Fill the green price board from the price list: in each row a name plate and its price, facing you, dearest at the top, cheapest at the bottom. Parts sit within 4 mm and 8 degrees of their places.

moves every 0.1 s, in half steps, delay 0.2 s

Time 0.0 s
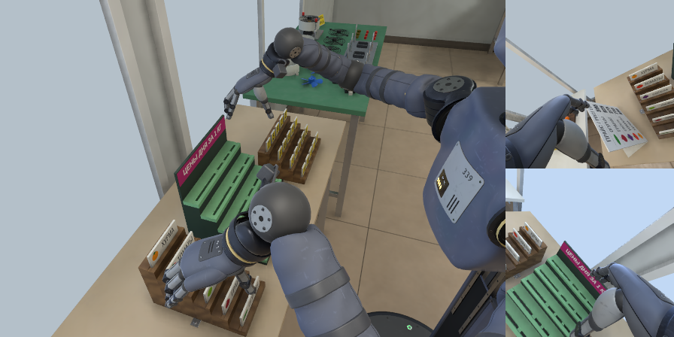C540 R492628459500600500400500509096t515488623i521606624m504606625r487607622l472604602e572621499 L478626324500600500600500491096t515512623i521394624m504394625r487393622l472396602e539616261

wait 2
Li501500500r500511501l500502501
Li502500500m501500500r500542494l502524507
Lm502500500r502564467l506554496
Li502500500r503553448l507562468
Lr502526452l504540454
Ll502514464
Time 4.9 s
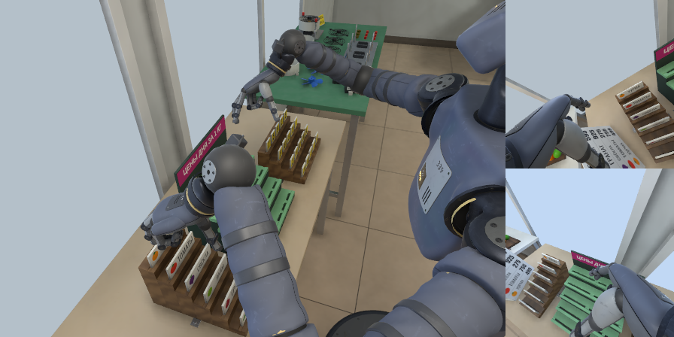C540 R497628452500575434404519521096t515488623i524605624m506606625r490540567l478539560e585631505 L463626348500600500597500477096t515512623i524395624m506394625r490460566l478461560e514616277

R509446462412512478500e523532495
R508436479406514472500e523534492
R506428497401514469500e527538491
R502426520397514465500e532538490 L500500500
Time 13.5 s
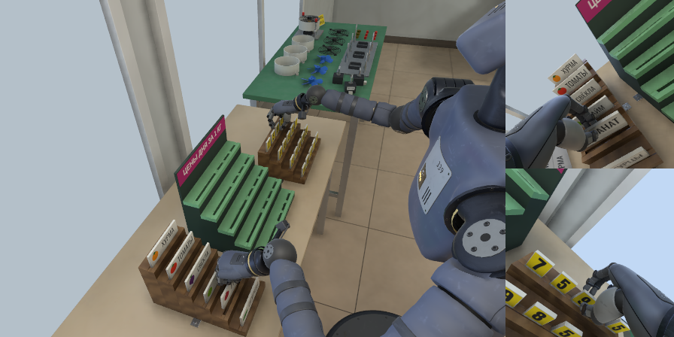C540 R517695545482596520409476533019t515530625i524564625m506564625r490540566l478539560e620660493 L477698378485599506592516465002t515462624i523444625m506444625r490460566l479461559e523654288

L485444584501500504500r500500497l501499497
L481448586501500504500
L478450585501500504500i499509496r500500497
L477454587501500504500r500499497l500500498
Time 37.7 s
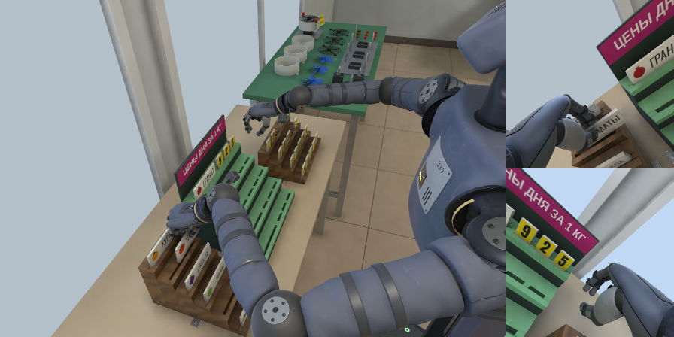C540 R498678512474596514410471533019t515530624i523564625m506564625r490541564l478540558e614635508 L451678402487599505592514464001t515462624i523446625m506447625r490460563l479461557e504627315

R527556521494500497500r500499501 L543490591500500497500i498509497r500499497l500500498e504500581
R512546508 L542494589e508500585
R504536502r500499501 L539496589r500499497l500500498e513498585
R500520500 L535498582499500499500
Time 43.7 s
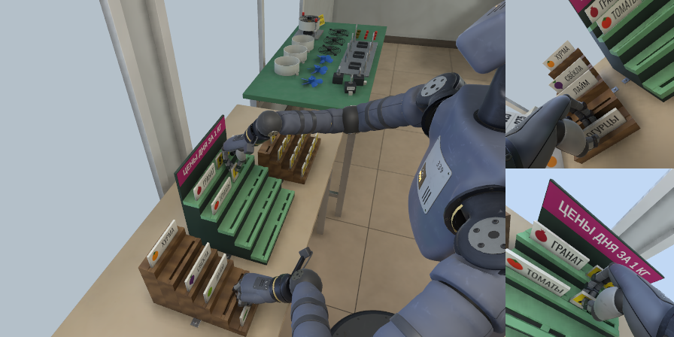C540 R477681465493600503409492540001t515538624i524553625m506554625r489542556l478541551e574655487 L488717371478597509591524465019t515471624i524437625m506437626r490459566l478461559e520644283

R500516500
hold
hold
hold
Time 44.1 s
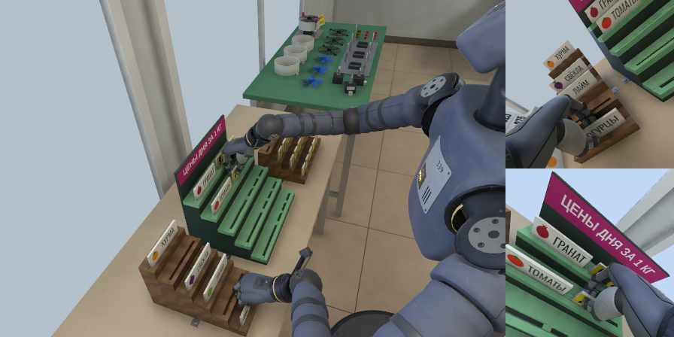C540 R477684465493600503409492540001t515538624i524553625m506554625r489542556l478541551e575656487 L488717371478597509590524465019t515471624i524437625m506437626r490459566l478461559e520644283

hold
R503502500503500506500t501509497i499495498m500495498
R503502500505498512500t500499500i500499500m500499500
R503500500508494517500t500498500i500502500m500502500
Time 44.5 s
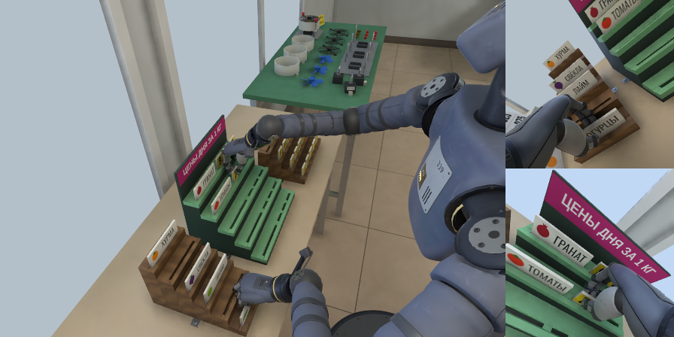C540 R477684465492600504409491540001t515538624i524553625m506554625r489542556l478541551e576656487 L488717371478597509591524465019t515471624i524437625m506437626r490459566l478461559e520644283

R504494499508494520500t500498500i500503500m500503500
R504480499505496514500t500497500i500504500m500504500
R504466504t500494500i500507500m500507500r500499502l500499501
R517470525501500501500t500495500i500507500r501497503l501498505e516478526
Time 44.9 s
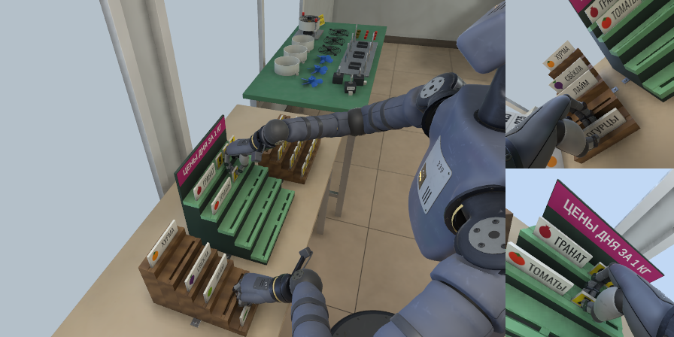C540 R477683465480598508409478536006t515535624i524556625m507557625r489542556l478541551e581657489 L488717371478597509591524465019t515471624i524437625m506437626r490459566l478461559e520644283

R535484550503500500500r500499506l501499504
R552500572m500502500r500499504l501499503
R560508583503500497500r500500503l501500504
R560512586503500497500r500500502l500499504
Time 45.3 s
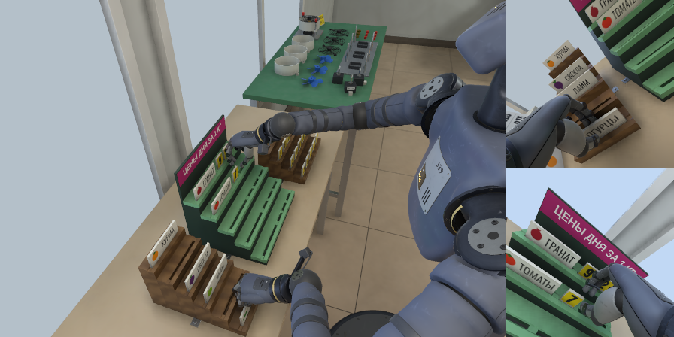C540 R482678472478597510409476535018t515530624i524563625m507563625r490540560l478540555e589652496 L488717371478597509591524465019t515471624i524437625m506437626r490459566l478461559e520645283

R559514585504500499500r500500502
R559516585504500499500r500500502l500500502
R559518585503500497500r500500502
R560518586503500497500r500500502e567428528
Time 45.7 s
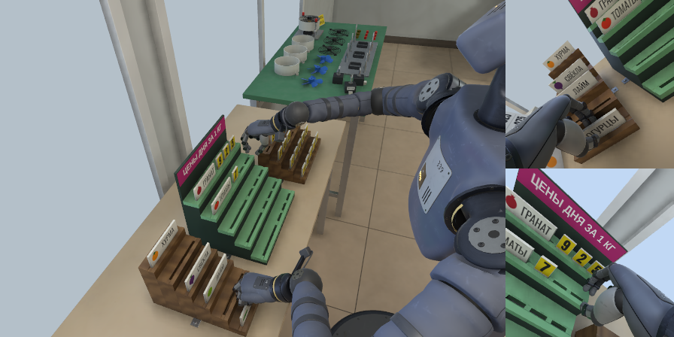C540 R496681491480597513409476534019t515530624i524563625m507564625r490540563l478539559e607642505 L488717371478597509590524465019t515471624i524437625m506437626r490459566l478461559e520644283

R560520586504500499500r500500502e560422524
R557520586
R557522586503500500500
R557522586504500499500
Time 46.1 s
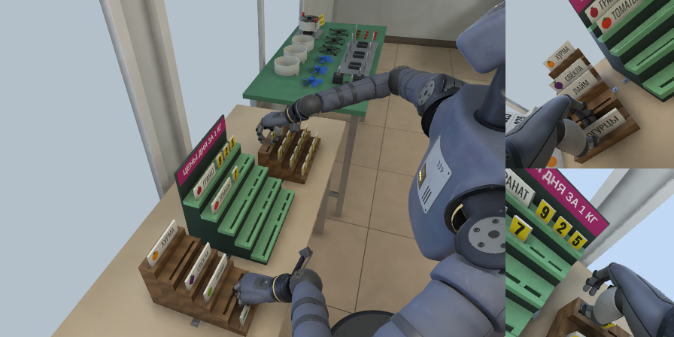C540 R509685510481597515409476533019t515530624i524563625m507564625r490540566l478539559e620626510 L488717371478597509590524465019t515471624i524437625m506437626r490459566l478461559e520644283

R557524586
R555526583503502497500
R551530579504502499500
R537536558504500499500
